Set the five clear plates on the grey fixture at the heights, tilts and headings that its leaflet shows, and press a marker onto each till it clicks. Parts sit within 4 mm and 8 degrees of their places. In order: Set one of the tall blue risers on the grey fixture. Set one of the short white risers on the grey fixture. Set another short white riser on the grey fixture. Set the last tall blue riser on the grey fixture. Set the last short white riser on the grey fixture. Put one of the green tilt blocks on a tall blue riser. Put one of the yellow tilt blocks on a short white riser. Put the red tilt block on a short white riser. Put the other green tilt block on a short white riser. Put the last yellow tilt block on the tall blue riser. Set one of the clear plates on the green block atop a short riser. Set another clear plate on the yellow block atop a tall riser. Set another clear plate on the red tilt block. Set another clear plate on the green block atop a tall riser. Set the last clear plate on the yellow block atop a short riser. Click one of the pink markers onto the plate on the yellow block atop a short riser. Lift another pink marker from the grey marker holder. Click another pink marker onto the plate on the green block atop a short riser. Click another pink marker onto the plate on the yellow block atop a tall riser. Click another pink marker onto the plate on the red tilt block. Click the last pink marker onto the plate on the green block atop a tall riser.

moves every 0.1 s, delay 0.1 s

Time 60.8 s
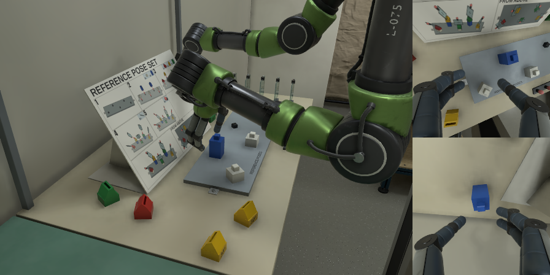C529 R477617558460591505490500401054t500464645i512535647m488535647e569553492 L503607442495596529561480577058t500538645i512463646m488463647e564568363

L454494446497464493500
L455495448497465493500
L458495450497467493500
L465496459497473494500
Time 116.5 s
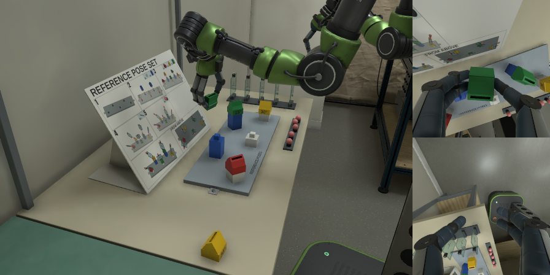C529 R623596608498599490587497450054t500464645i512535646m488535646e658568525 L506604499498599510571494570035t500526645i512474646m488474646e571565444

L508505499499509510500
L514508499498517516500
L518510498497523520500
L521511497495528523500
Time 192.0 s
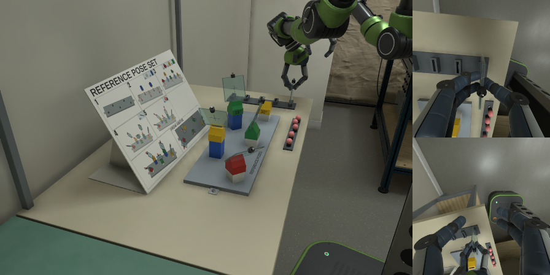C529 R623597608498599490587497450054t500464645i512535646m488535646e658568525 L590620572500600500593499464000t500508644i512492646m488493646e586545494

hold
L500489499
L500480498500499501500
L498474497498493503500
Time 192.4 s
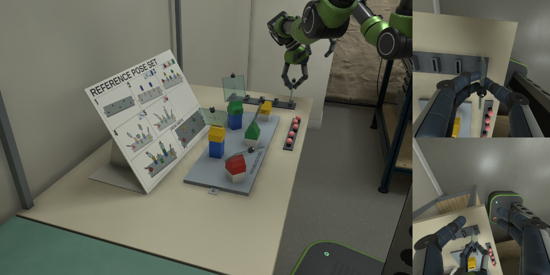C529 R623597608498599490587497450054t500464645i512535646m488535646e658568525 L590618572500600500593500464000t500508644i512492646m488493646e586545494

L495474495495485506500
L489475491491476509500
L484475488489470511500
L479476485488466512500t500474484m500525486
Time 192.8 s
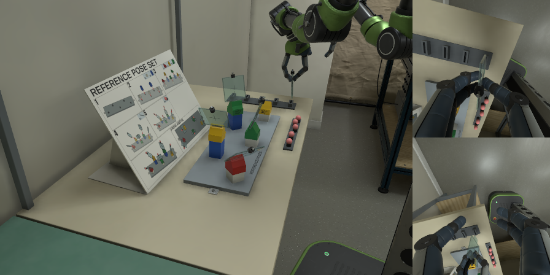C529 R623596608498599490587497450054t500464645i512535646m488535646e658568525 L588610570493600493598505482000t500508644i512492646m488493646e586547492

L476478483489464513500
L474482480489463514500
L472484478489462514500
L471486477488462514500
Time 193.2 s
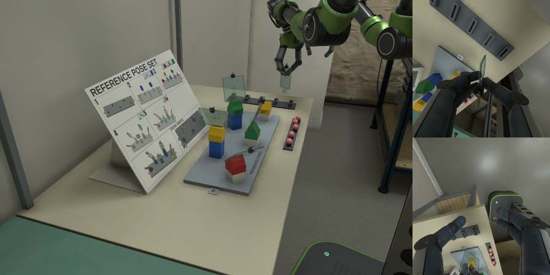C529 R623597608498599490587497450054t500464645i512535646m488535646e658568525 L579603565485596475596521521000t500508644i512492646m488493646e585549490

L471489477488461514500
L471492476489461514500
L472496475489461515500
L474500475490462514500
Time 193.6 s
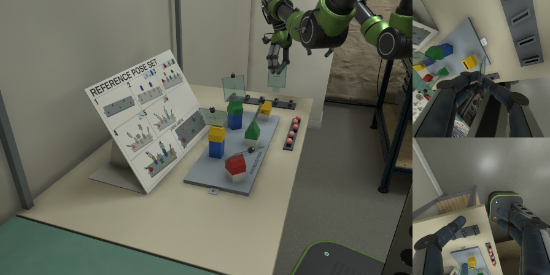C529 R623597608498599490587497450054t500464645i512535646m488535646e658568525 L569599557486588456572540556000t500508644i512492646m488493646e583550488

L476504476490464514500
L482506480492470511500
L487507485494478509500
L493505490497487505500
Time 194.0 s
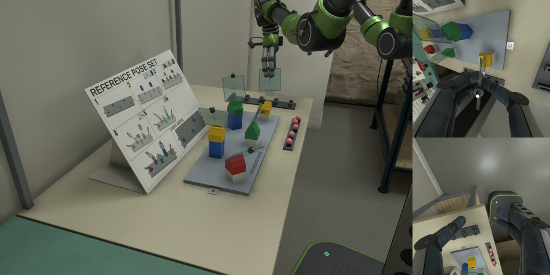C529 R623596608498599490587497450054t500464645i512535646m488535646e658568525 L561601549495581441536556574000t500508644i512492646m488493646e580551485

L497503495499494503500
hold
hold
hold
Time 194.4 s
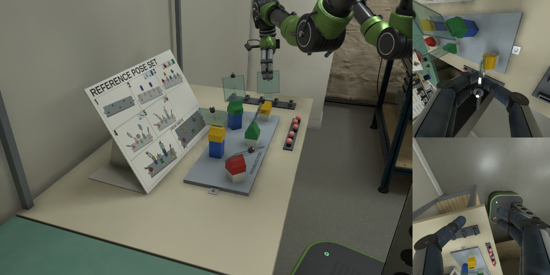C529 R623597608498599490587497450054t500464645i512535646m488535646e658568525 L560602548496580440531558576000t500508644i512492646m488493646e580552485

L500500498498501500500
L499501497496502501500
L498503496
L498504496
L498504497
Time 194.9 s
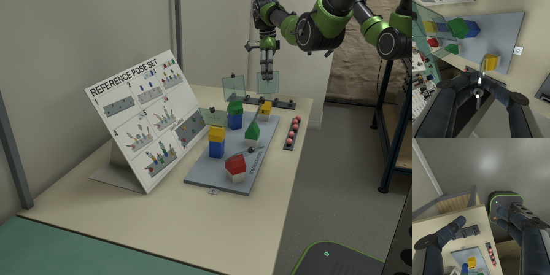C529 R623596608498599490587497450054t500464645i512535646m488535646e658568525 L560602547494578438531561573000t500508644i512492646m488493646e580551486

L497504497
L497503497501501501500t500474485i500524487m500526485
L498502497501502503500
L503502496503504507500
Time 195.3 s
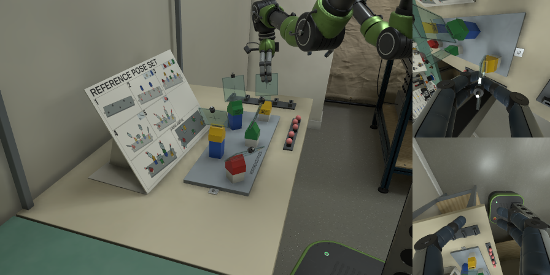C529 R623596608498599490587497450054t500464645i512535646m488535646e658568525 L559604547494578438531561573000t500508644i512492646m488493646e580551485

L508502494504506511500
L509503493504506511500
L507504492503505508500
L504506493
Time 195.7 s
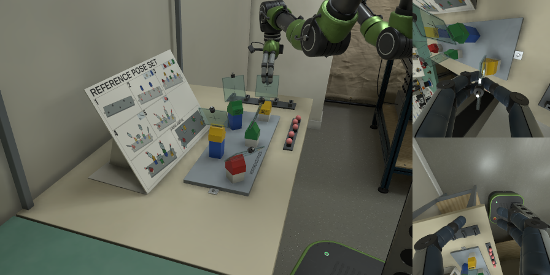C529 R623597608498599490587497450054t500464645i512535646m488535646e658568525 L560605546483579441529561574000t500508644i512492646m488493646e584554481

L501508493
L500506496500501501500
L500503497
hold
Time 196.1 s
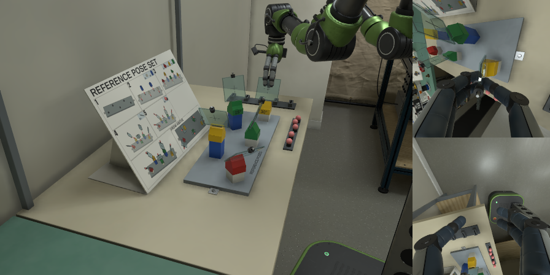C529 R623597608498599490587497450054t500464645i512535646m488535646e658568525 L561607544478579443529561574000t500508644i512492646m488493646e585556478

hold
Lt500487493i500513494m500514493
Lt500501500i500501500m500501500
Lt500501500i500499500m500499500
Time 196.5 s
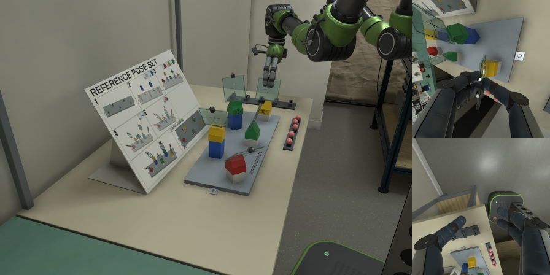C529 R623596608498599490587497450054t500464645i512535646m488535646e658568525 L561607544478579443529561573000t500509644i512492646m488493646e585556478

Lt500502500i500497500m500497500
Lt500503500i500496500m500496500
Lt500508501i500491500m500490500
Lt500511501i500491500m500490500
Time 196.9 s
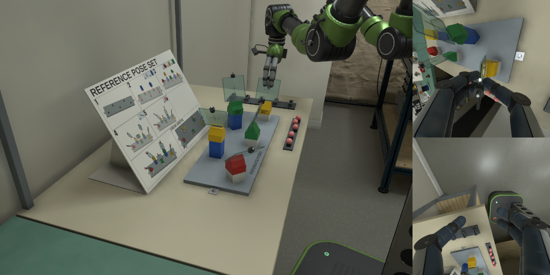C529 R623597608498599490587497450054t500464645i512535646m488535646e658568525 L561608544478579443529561573004t500511644i512490646m488490647e585556478

Lt500508501
Lt500503500
Lm500499500
L501493502t500503500i500496500m500496500
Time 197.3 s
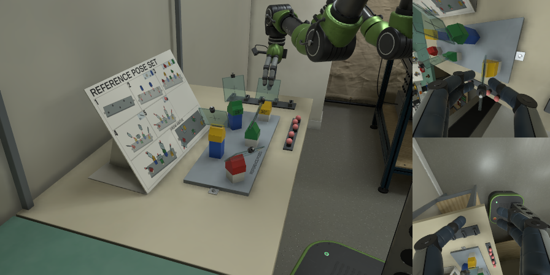C529 R623596608498599490587497450054t500464645i512535646m488535646e658568525 L561608544478579443529561573023t500521645i512481646m488480647e585556478

L503483508
L507472512501502498500m500497500
L511466512503506496500
L517467505507514492500
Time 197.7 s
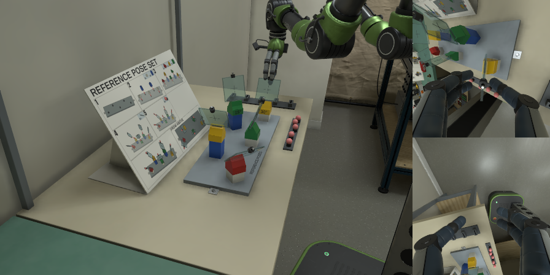C529 R623596608498599490587497450054t500464645i512535646m488535646e658568525 L562602547478579444531561573029t500523645i512478646m488477647e585555480

L525474494510523488500
L530486480512531484500
L533500468513535482500
L531515460513536482500
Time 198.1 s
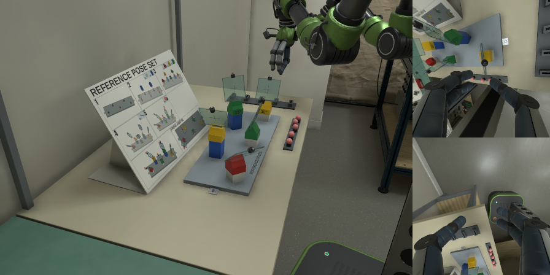C529 R623597608498599490587497450054t500464645i512535646m488535646e658568525 L570594545477588460558546567029t500524645i512477646m488477647e587558475

L528529457512536482500
L524539459511535483500
L519546463510534484500
L515550469510533484500
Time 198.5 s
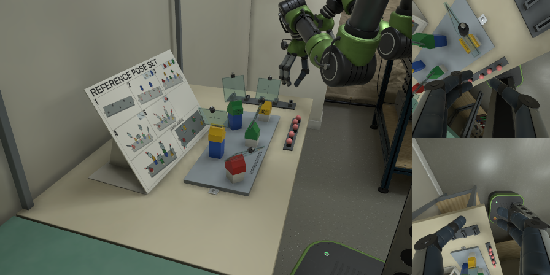C529 R623596608498599490587497450054t500464645i512535646m488535646e658568525 L579604532483597481588523541029t500524645i512477646m488477647e590565455

L512551475510531485500
L508546481510527487500
L505537487508522490500
L502525493506515493500
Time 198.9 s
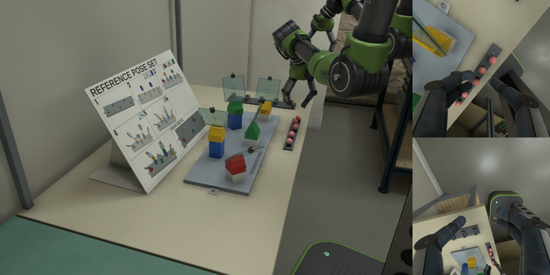C529 R623596608498599490587497450054t500464645i512535646m488535646e658568525 L583622524497600497600503506029t500524645i512477646m488477647e592568442

hold
hold
hold
hold
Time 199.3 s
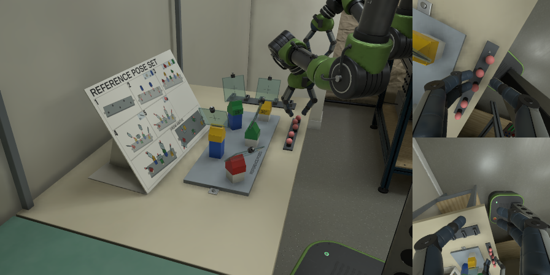C529 R623596608498599490587497450054t500464645i512535646m488535646e658568525 L583626524500600500600500499029t500524645i512477646m488477647e592568441

hold
hold
L500500499
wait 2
L500508499
L500516499t500497500i500503500m500503500
L500521499t500495499i500504499m500505499
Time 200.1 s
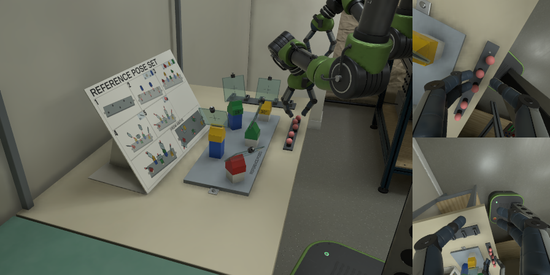C529 R623596608498599490587497450054t500464645i512535646m488535646e658568525 L583627524500600500600500499029t500524645i512477646m488477647e592568441

L500520499t500497500i500503500m500503500
L500514499t500494498i500505499m500505498
Lt500488496i500510498m500510497
Lt500501501i500500501m500500501
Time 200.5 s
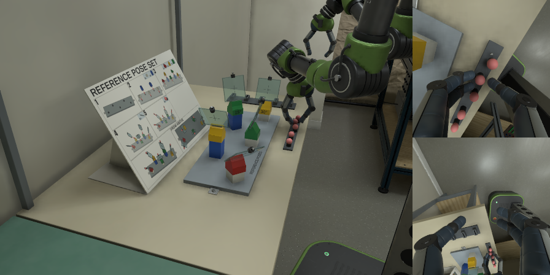C529 R623596608498599490587497450054t500464645i512535646m488535646e658568525 L583633524500600500600500499019t500518644i512482646m488482646e591568442

Lt500501502i500501501m500501501
Lt500501501i500501500m500500501
Lt500485494i500512496m500512496
Lt500473486i500521491m500521491
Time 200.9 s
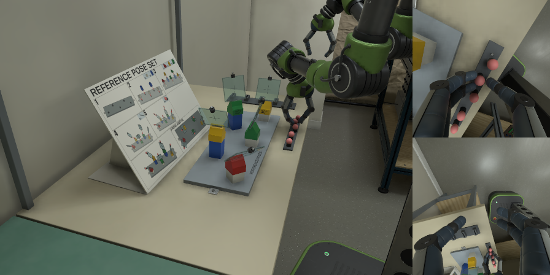C529 R623596608498599490587497450054t500464645i512535646m488535646e658568525 L583633524500600500600500499011t500514644i512486645m488486646e591568442

Lt500501501i500499501m500500501
Lt500492497i500507497m500509497
Lt500482491i500516493m500518492
Lt500474485i500522490m500523489
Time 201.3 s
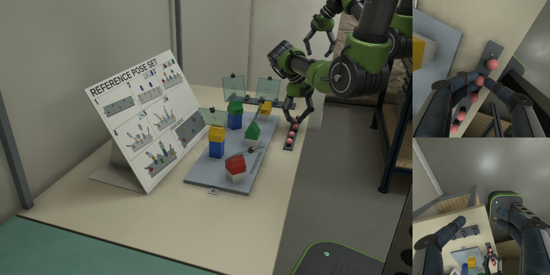C529 R623596608498599490587497450054t500464645i512535646m488535646e658568525 L583633524500600500600500499008t500512644i512488645m488487646e591568442

Li500520490
Li500521490m500522489
hold
hold
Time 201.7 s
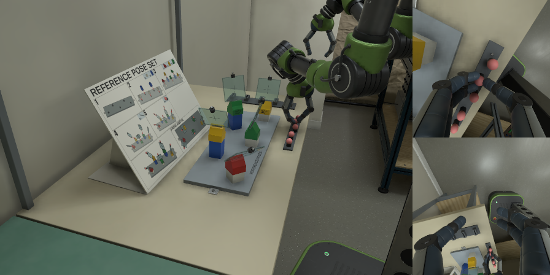C529 R623596608498599490587497450054t500464645i512535646m488535646e658568525 L583633524500600500600500499005t500511643i512489645m488488645e591568442

L501491499499499501500
L501480499498496502500
L501466502496490506500
L501457506493483509500
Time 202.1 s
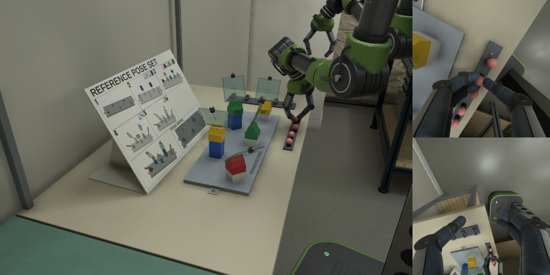C529 R623596608498599490587497450054t500464645i512535646m488535646e658568525 L583630524498600499600502502005t500511643i512489645m488488645e592568442

L500449512491478511500
L497445517490475513500
L494444522490473513500
L492444527489471514500
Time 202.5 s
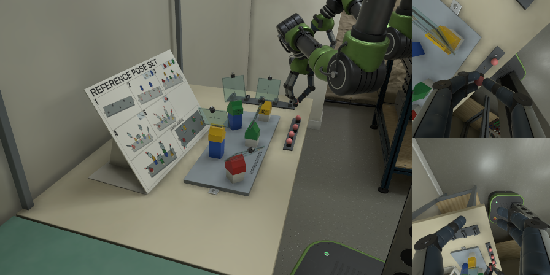C529 R623596608498599490587497450054t500464645i512535646m488535646e658568525 L582613528487598487595516525005t500511643i512489645m488488645e591567446

L489446532489469514500
L485451535490468515500
L478461539490467516500
L473473541490466517500
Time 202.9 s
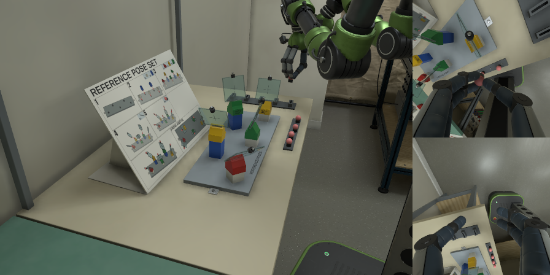C529 R623597608498599490587497450054t500464645i512535646m488535646e658568525 L578596539479592468576536554005t500511643i512489645m488488645e590563463

L469487538491467517500
L469498532492469516500t500477487m500523488
L474506522493474514500
L481510512495480511500
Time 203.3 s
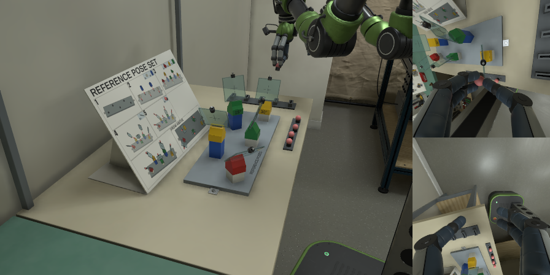C529 R623597608498599490587497450054t500464645i512535646m488535646e658568525 L567592552478582448540556572005t500511643i512489645m488488645e586552485

L489508504
L495504500500495503500
hold
L500500499
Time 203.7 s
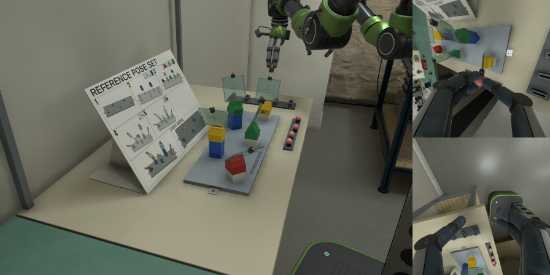C529 R623596608498599490587497450054t500464645i512535646m488535646e658568525 L564594554479580444529560575005t500511643i512489645m488488645e585551487

hold
hold
L500502498500500501500
L499505497499500501500
L499506496
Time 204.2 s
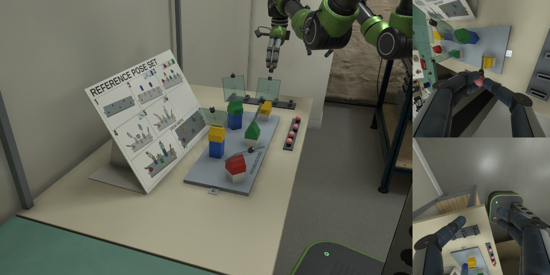C529 R623597608498599490587497450054t500464645i512535646m488535646e658568525 L564594554479580444528560575005t500511643i512489645m488488645e585551487

L499505496
L499504496
L499504495
L499505495
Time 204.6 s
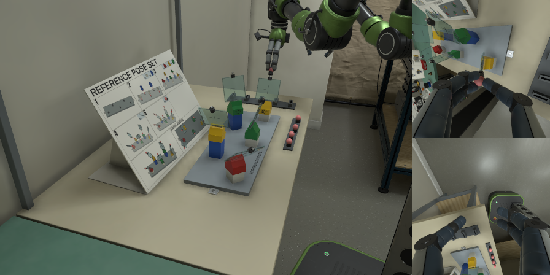C529 R623596608498599490587497450054t500464645i512535646m488535646e658568525 L564596553478579443528561574005t500511643i512489645m488488645e585551487

L499505495
hold
hold
hold
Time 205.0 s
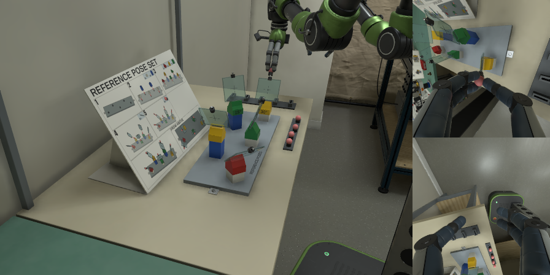C529 R623597608498599490587497450054t500464645i512535646m488535646e658568525 L564597553478580444528561574005t500511643i512489645m488488645e585551486

L500501497
L501499499
L501497501
L501496502
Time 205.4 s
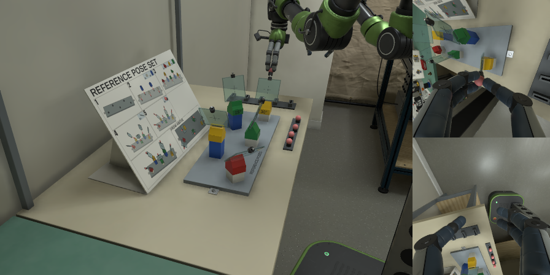C529 R623597608498599490587497450054t500464645i512535646m488535646e658568525 L564596553478579443528561574005t500511643i512489645m488488645e585551486

L501496501
hold
L501498499t500477488
hold
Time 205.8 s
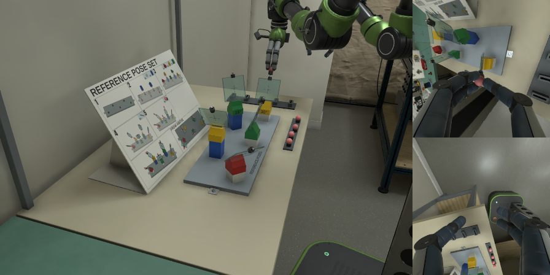C529 R623596608498599490587497450054t500464645i512535646m488535646e658568525 L564596553478579443528561574005t500511643i512489645m488488645e585551487

hold
L501497498
L501497497501500500500
L501498496
L500501495
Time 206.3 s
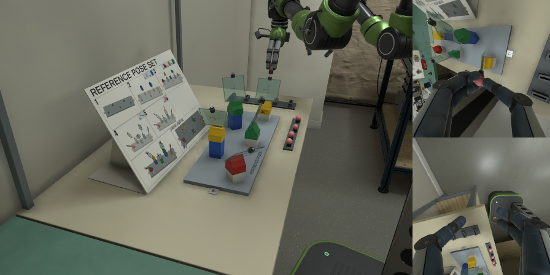C529 R623596608498599490587497450054t500464645i512535646m488535646e658568525 L564595553478580444528560575005t500511643i512489645m488489645e585551487

L499503495
L499505495
L499505496
L499505496
